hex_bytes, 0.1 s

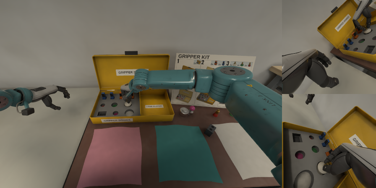R -78 431 438, -3 100 3, -61 -4 79, 5, tips 15 36 125, 21 56 126, 4 56 125. L -387 379 374, 7 96 26, -26 27 -93, 50, tips 15 -14 125, 21 -79 126, 4 -80 126. Base. Head -14 41. Camera 496, 0 66 75, 100 0 0

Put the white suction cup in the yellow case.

7FC7FE813800800800FFF8008008008008008008008008008008008008008008007A6800800800800800800800800800800800800800800
